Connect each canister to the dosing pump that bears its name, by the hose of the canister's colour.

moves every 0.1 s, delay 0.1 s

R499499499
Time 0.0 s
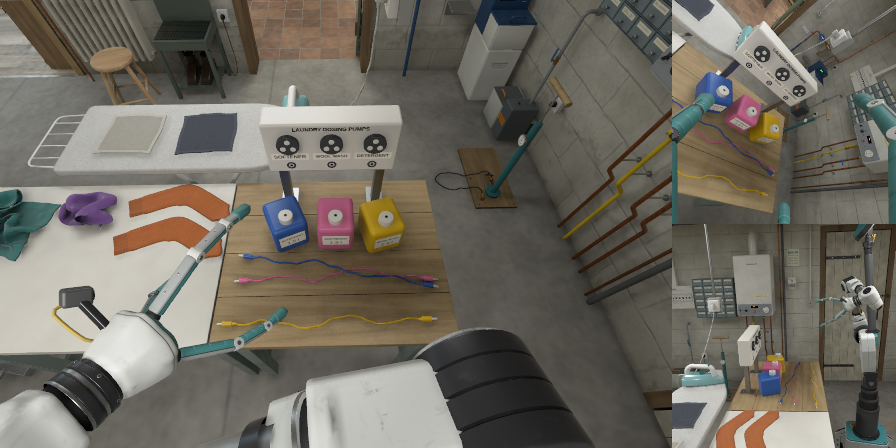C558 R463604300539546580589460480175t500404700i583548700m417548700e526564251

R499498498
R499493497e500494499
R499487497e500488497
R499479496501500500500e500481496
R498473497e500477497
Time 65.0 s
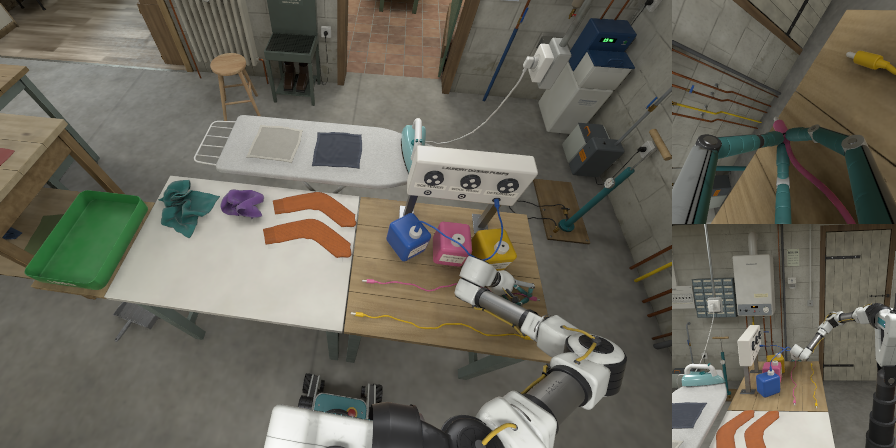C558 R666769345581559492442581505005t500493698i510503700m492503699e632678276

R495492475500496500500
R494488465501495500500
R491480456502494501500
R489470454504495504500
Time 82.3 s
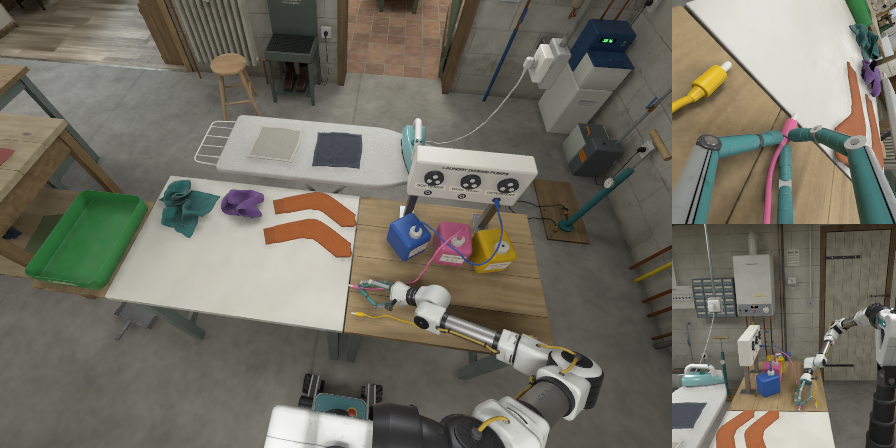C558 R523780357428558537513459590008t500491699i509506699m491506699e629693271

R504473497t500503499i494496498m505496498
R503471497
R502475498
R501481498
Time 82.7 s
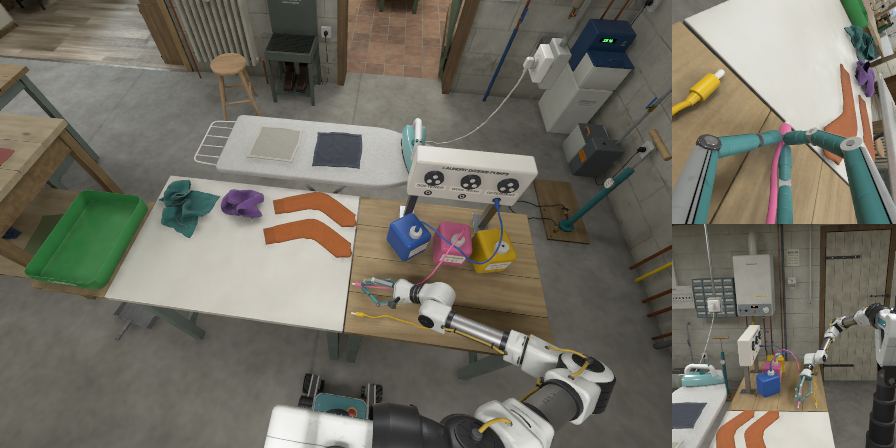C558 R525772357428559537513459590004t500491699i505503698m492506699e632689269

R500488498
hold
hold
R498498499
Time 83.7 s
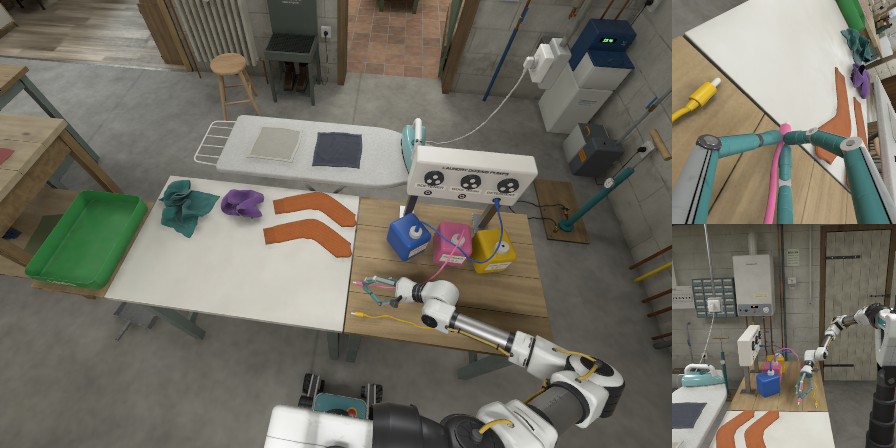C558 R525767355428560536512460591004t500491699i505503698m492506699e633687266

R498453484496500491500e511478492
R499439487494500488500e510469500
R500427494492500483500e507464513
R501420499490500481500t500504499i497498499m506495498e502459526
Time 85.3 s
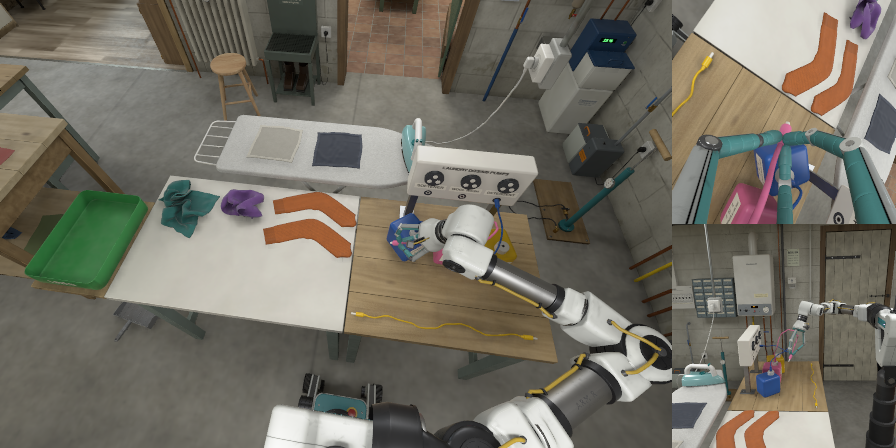C558 R551705368470587540520465592003t500491700i504503698m492506699e636656275

R530488526517524501500
R527492526519527502500e508510480
R524497527521528504500
R523499528522528506500
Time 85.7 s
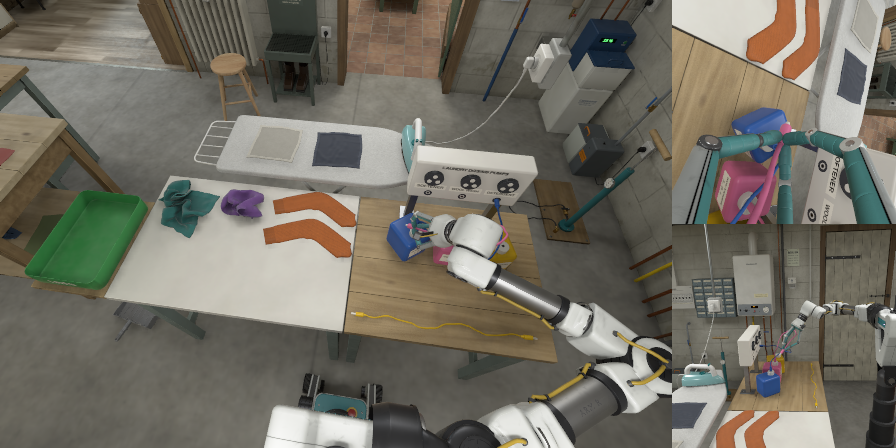C558 R561701378483577562544450574003t500491700i504503698m492506699e638659271

R521503529522527509500
R521505530522526510500
R520509530522524512500
R518513531523523512500t500505498i497498499m507495497
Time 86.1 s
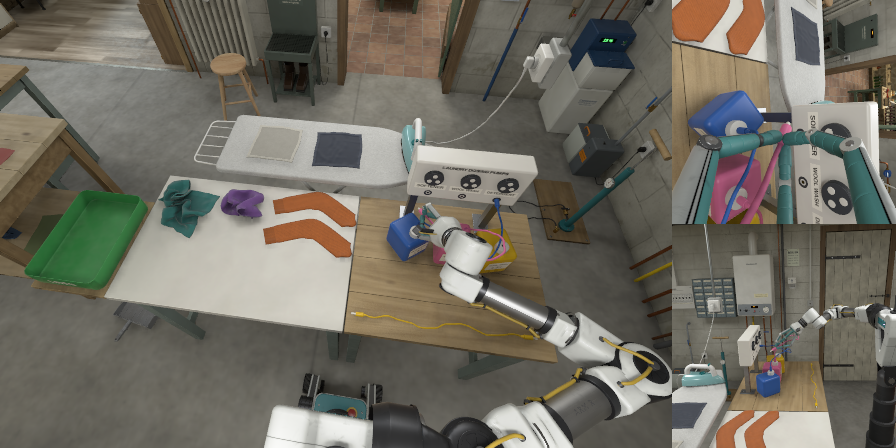C558 R570702390498557582570442542003t500491700i504503698m492506699e637668269

R517519530524521512500t500506498
R514526530525519512500
R511535528525517511500e482551502
R508541525525515510500e478553503
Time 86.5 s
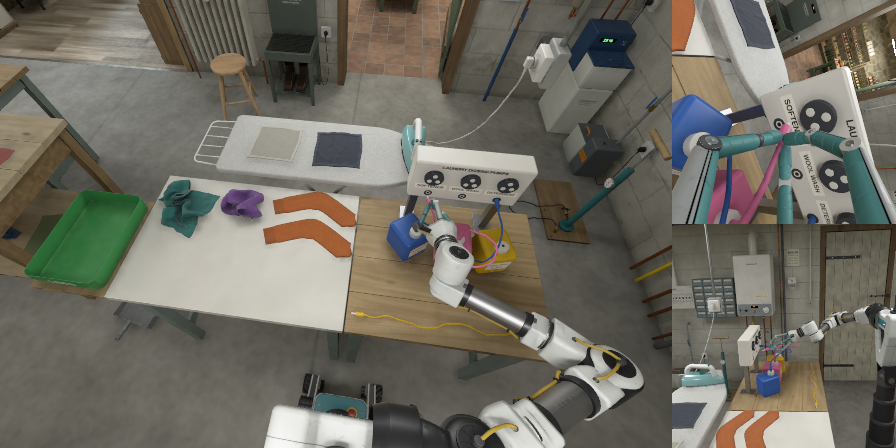C558 R576708400510538592582444514003t500491699i504503698m492506699e633682271

R504544520522512508500e476553501
R501541515518509505500t500504499i499499500m505495498e475553497
R499532510512505503500e478544495
R499522506507503501500e483532494
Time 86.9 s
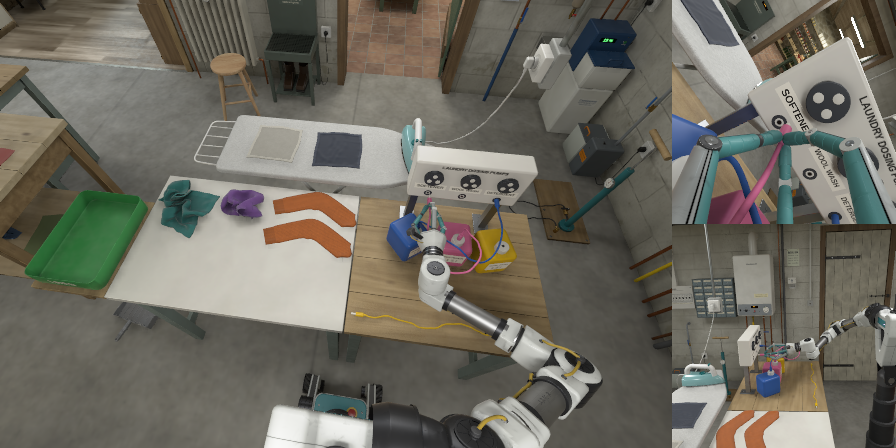C558 R578720406518520596586450494003t500491700i504503698m492506699e625698271

R500512503
hold
R499501500
hold
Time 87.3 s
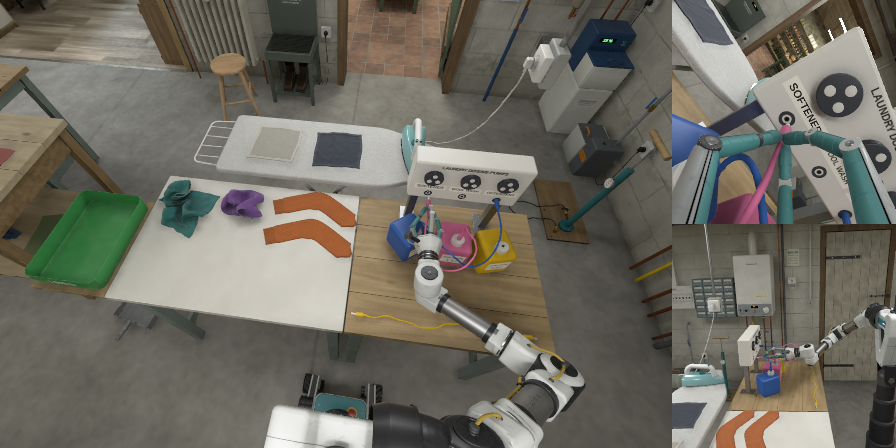C558 R578724407519517597586450492003t500491700i504503698m492506699e623703270

hold
hold
hold
hold
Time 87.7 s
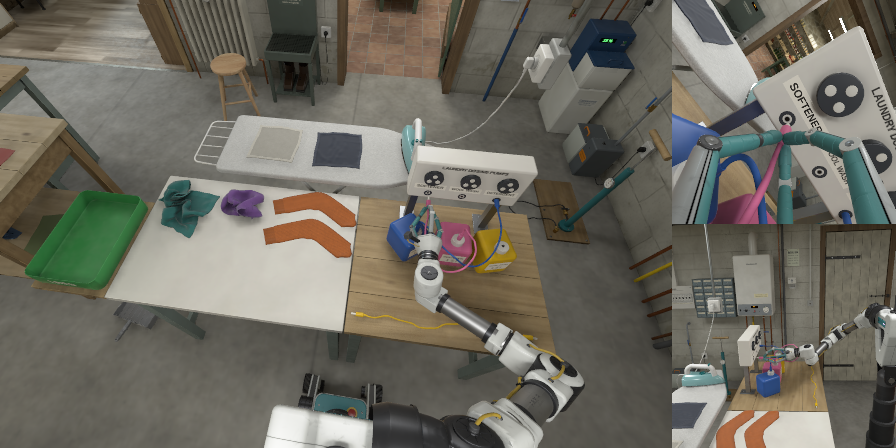C558 R578724407519517597586450492003t500491700i504503698m492506699e623703270

R500498500
hold
hold
hold
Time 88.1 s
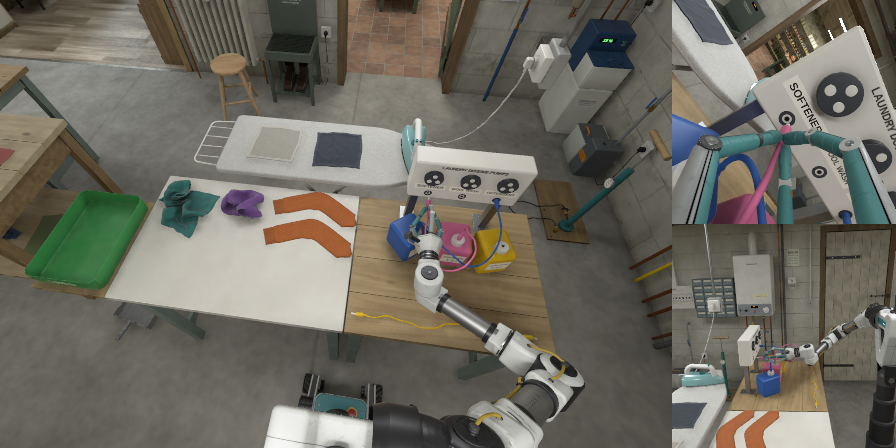C558 R579724407519517597586450492003t500491700i504503698m492506699e623703270

hold
hold
R499499503500500501500
R499499507499499501500e499503499
R499499509499498501500e498505499
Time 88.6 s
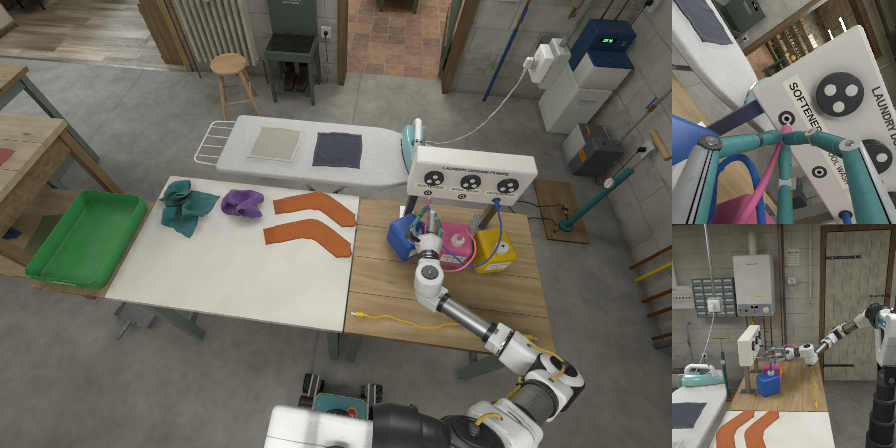C558 R579724408519517597587451492003t500491700i504503698m492506699e623703271

R499499508499497500500e498505497
R500498505e500503496
Re500501497
hold
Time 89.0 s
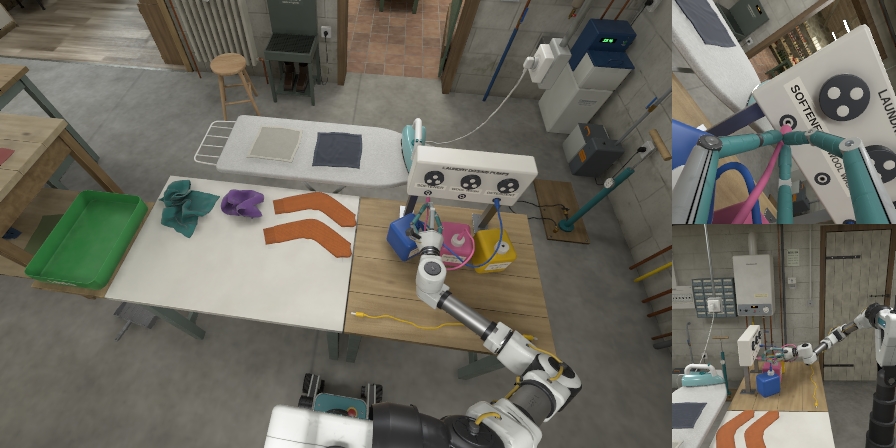C558 R579724411517518597587451494003t500491700i504503698m492506699e622705270

hold
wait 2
R498499500
R498500502
R498500503
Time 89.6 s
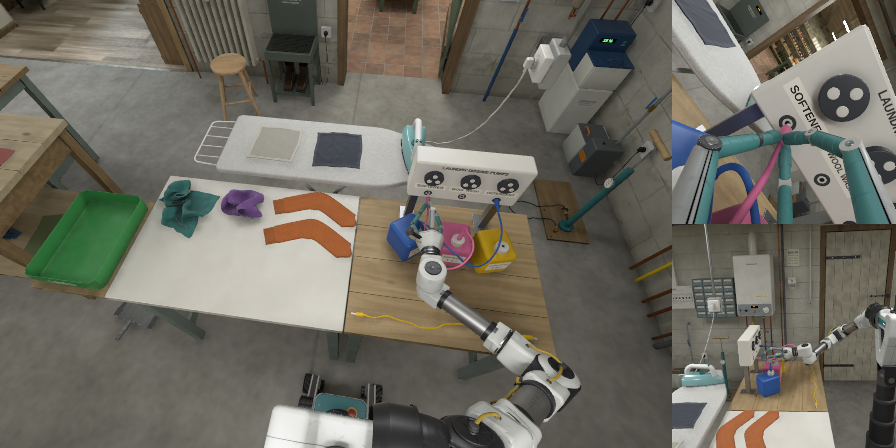C558 R579724411517518597587451495003t500491700i504503698m492506699e622705270

R499500504e497506499
R500499504e496508497
R500500503e495509497
R501499504e496506498
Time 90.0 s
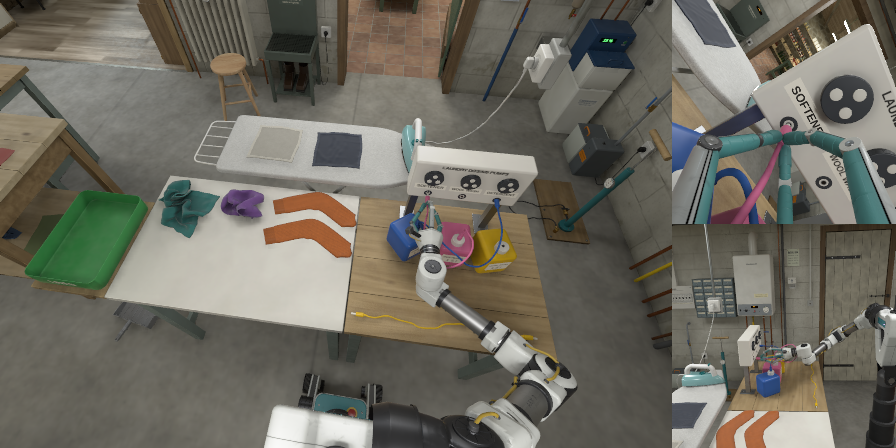C558 R579724412516518597587451495003t500491700i504503698m492506699e620707270

R500498505e497504500
R500497505
R499498505
R499498504
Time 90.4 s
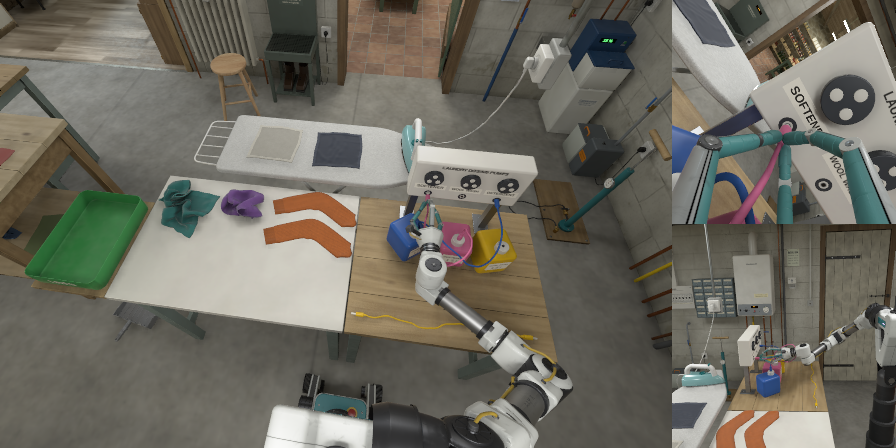C558 R579724414516518597587451495003t500491700i504502698m492506699e619708271

Rt500505498i497498499m506495498
Rt500506498m507495498
Ri497498499
Rm507495497
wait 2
R500499502
R501499502
R501499503
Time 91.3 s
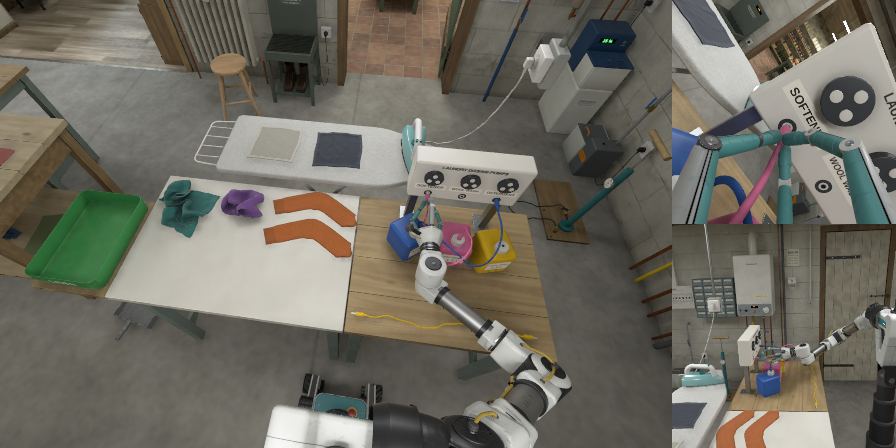C557 R579724415516518597587451495003t500491700i503502698m492506699e619708272

R502499504
R502499507
R502499509
R502498511
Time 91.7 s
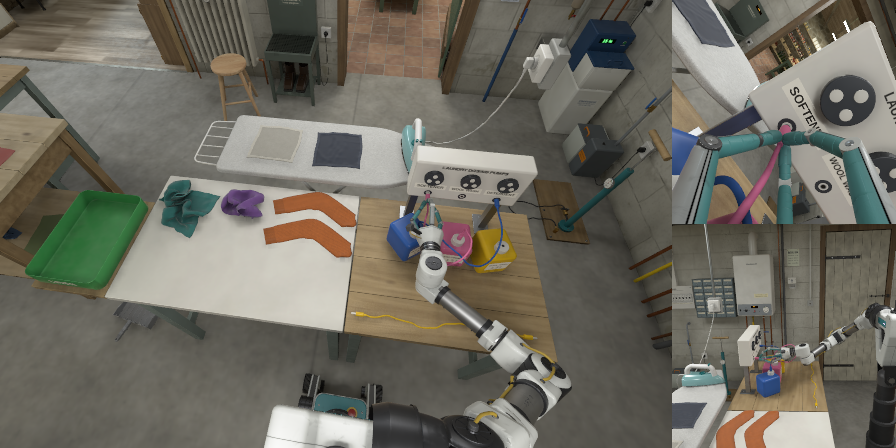C557 R580724416516518597587451495003t500491700i503502697m492506699e619708272

R502498512
R503498515
R503498516
R503499518
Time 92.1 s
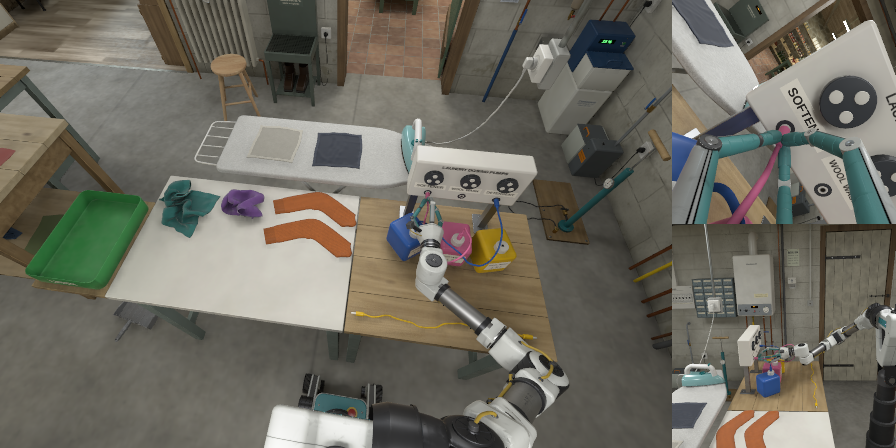C557 R580723418516518597587451495002t500491699i502501696m491506699e618708275

R503499517
hold
hold
hold
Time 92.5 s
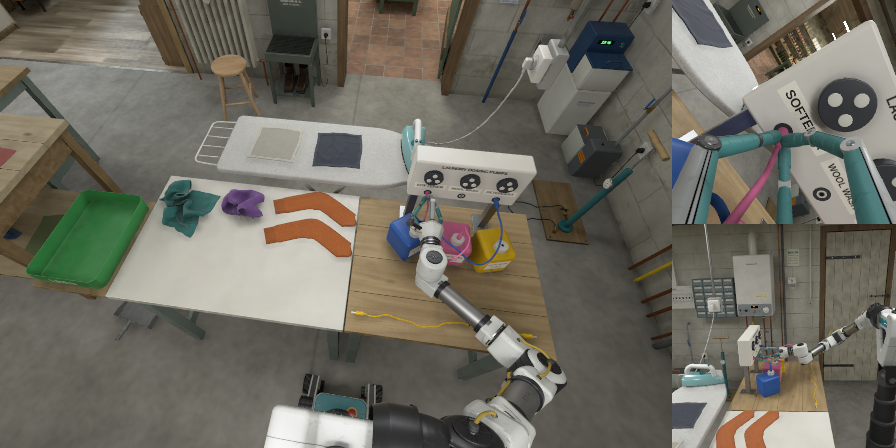C557 R580723420516518597587451495003t500491699i501501695m490506699e618709277

hold
R501502507
R500503501e504498497
R499504497
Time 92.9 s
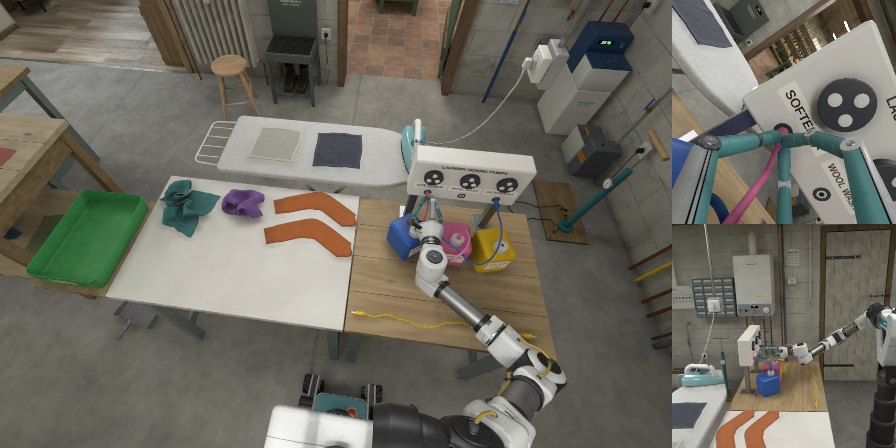C557 R580723420516518597587451495003t500491699i502501695m490507699e618708276

R498504495
R498503494
R498502494499500500500
hold
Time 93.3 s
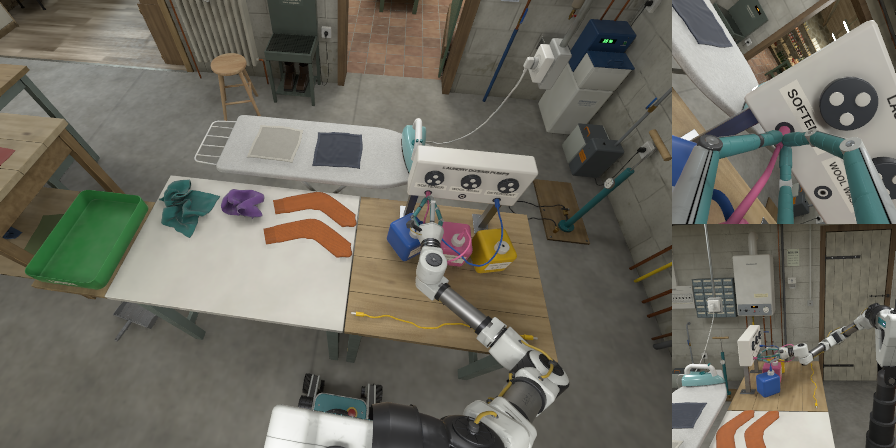C557 R580723417516518597587451494002t500492699i503503698m492507699e619708273

R499501495
hold
hold
R499500496
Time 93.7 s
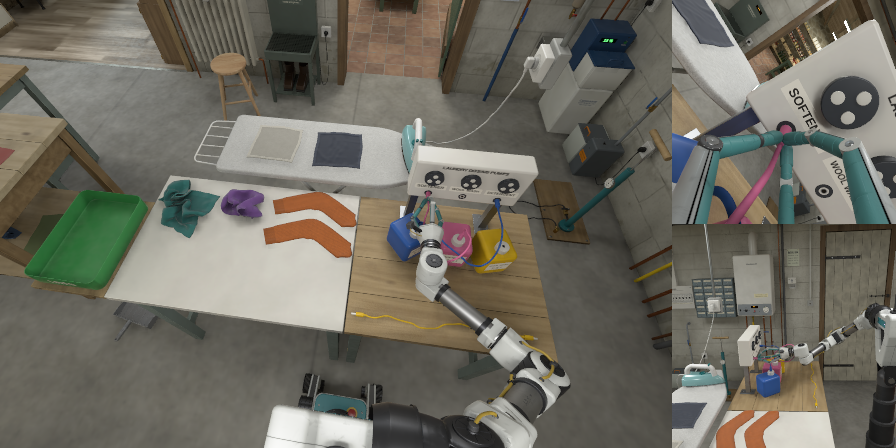C558 R580724416516519597587451495002t500492699i504502698m494507699e619708272

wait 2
R499500497t500501499i501500500m502495499
Rt500494500i508504501m495499500
Rt500490500i512507501m490502500
Rt500490500i511507501m489503500
hold
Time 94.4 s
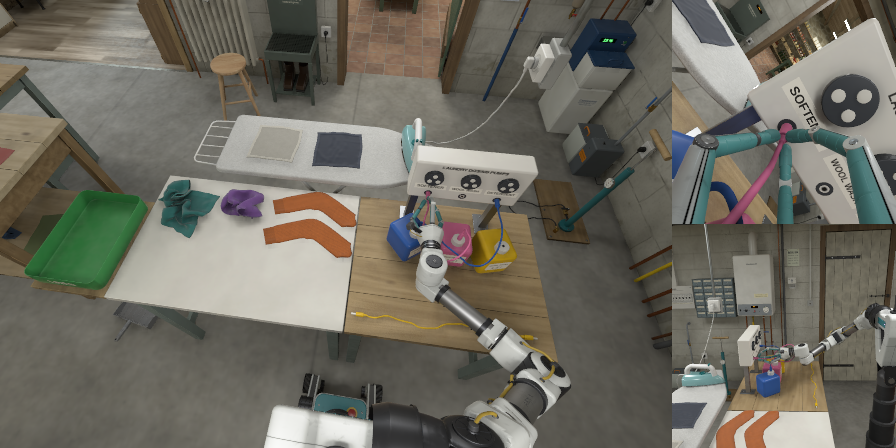C558 R580724416516519597587451495018t500484699i513507699m487508699e619708272

Rt500498500
hold
Rm501500500
R498497498
R498494497
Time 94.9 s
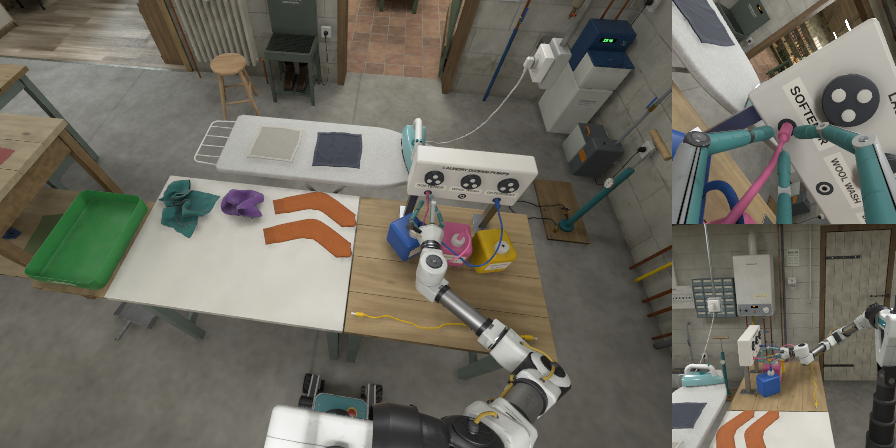C558 R580724415516519597587451495026t500480699i517510699m483510699e619708272

R498488493
R498482488500500499500
R499476482498499495500
R500474476496498489500
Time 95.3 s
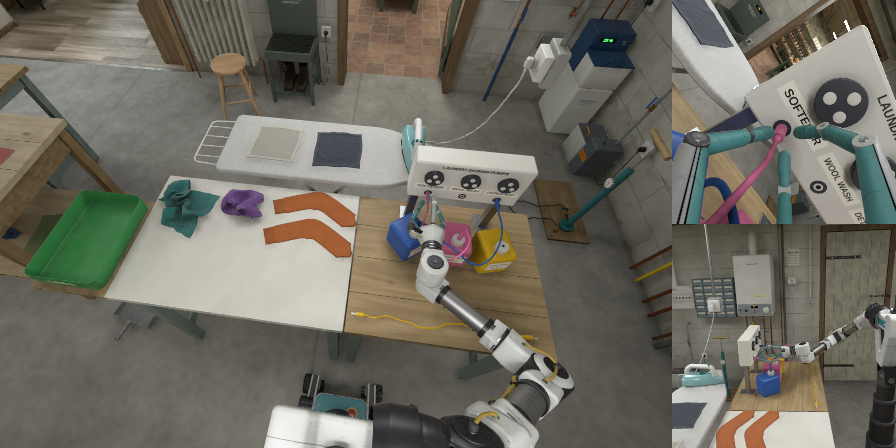C558 R579720413516519597586450495026t500480699i517510699m484510699e621706270

R504475471493497481500e524470490
R507479468489496473500e526464489
R511483466486495466500e526461489
R513486465483494461500e524461489
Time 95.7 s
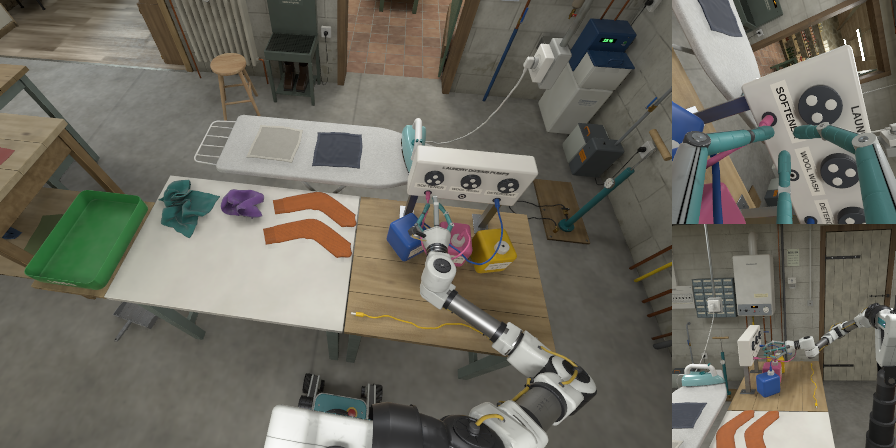C558 R582713404518524595571430504026t500480699i517510699m484510699e628697268

R514489465481493458500e522462489
R514490465480492457500e520463490
R515491466478491457500
R515492466477490457500
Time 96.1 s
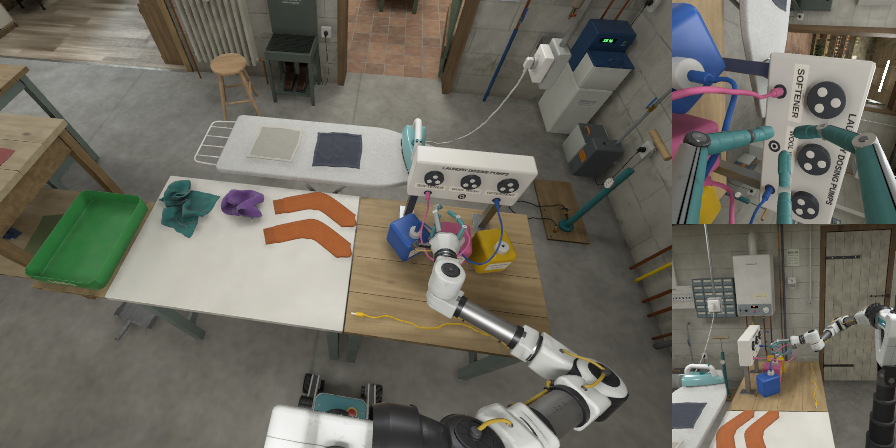C558 R587711393524534591532409526026t500480699i517510699m484510699e634685265

R516493466476489457500
R516494466475489458500
R517496467474488459500
R517497468473488460500e509474493
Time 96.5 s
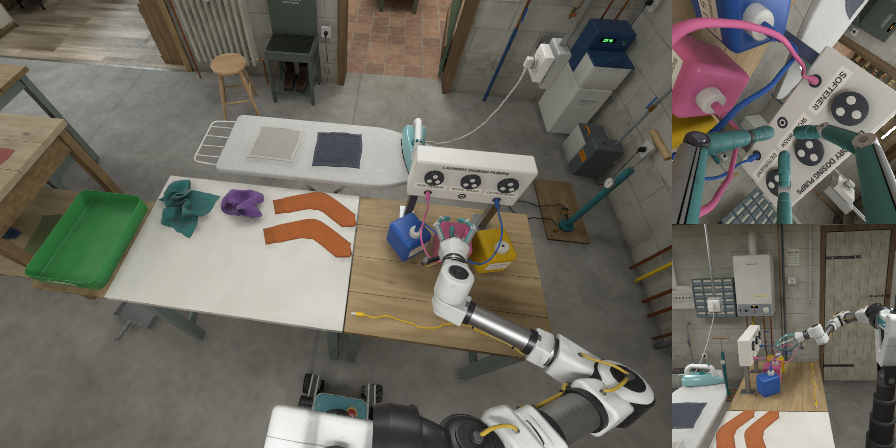C558 R593710382531545584486415550026t500480699i517510699m484510699e638677262

R519499470472487461500
R518501471471487462500
R518502472471486464500
R518503473470486465500
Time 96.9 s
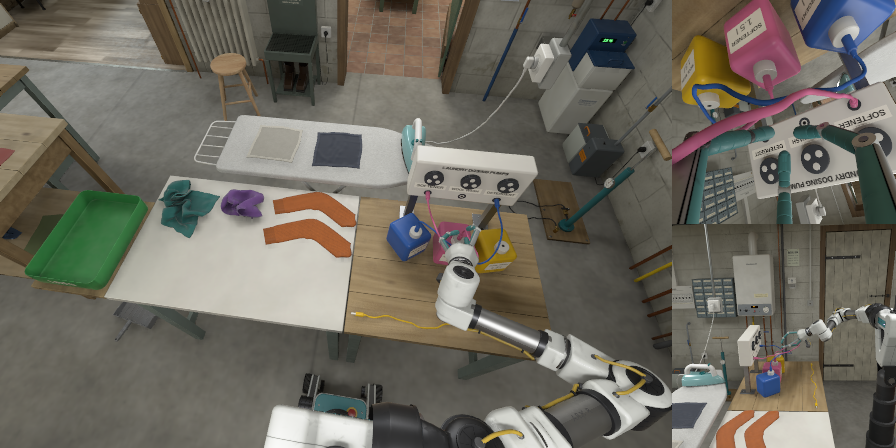C558 R600711372541554574448447567025t500481699i517510699m484510699e639671261

R518503473469486466500
R518504471468486467500
R519503469466485468500i502497500
R521503466464484469500t500492501i505491500
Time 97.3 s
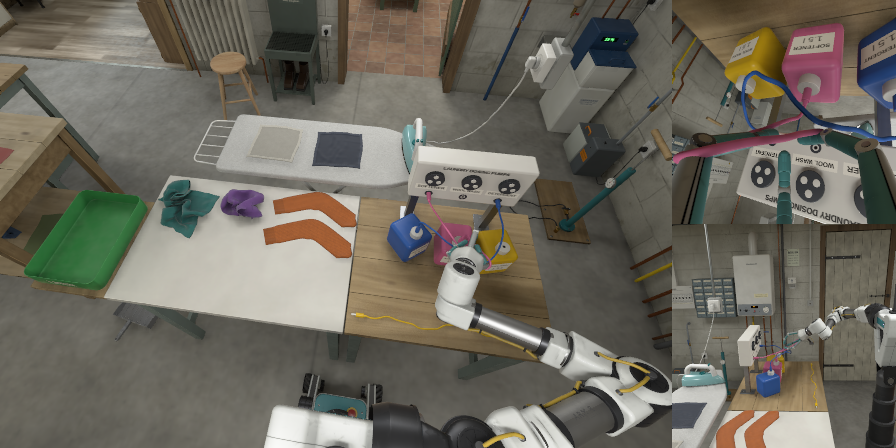C558 R606714364551560562427491567024t500489698i509522699m484510699e640668261

R523503463462483470500t500489502i510484501
R525504460461483471500t500485502i514482502e503486498
R527505457461484474500t500482502i523480503
R530506455463485477500t500482502i537471507
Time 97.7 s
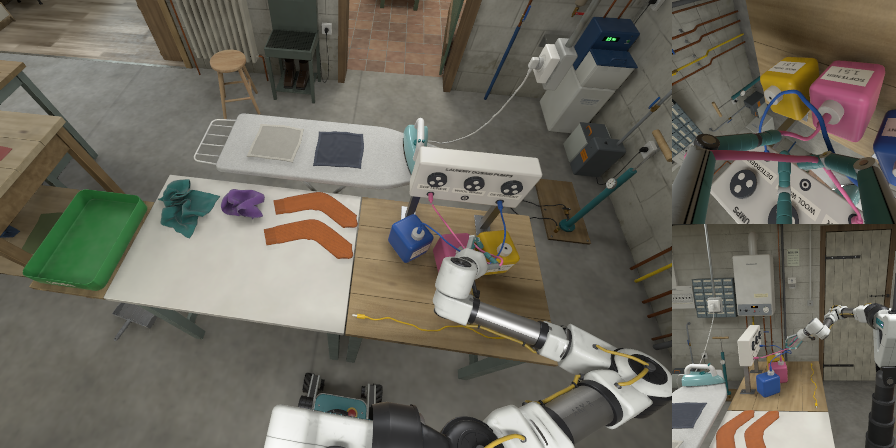C558 R614717355562564546422540549019t500488699i512511699m483510699e641666262

R531506458470489483500t500481502i509495501
R528513465475493489500t500501499i497504500m501499500
R528521468480499493500t500508499i494506500m500499500
R529525464485504496500
